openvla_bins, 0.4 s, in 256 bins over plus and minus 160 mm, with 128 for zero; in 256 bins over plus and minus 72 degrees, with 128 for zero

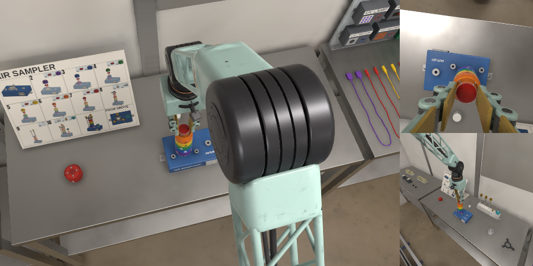R -49 -21 1179, -5 42 91, -97 20 -15, 37. Base. Camera 2151, 5 -42 -91

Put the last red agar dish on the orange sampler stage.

128 131 135 128 128 128 47 128 128 128
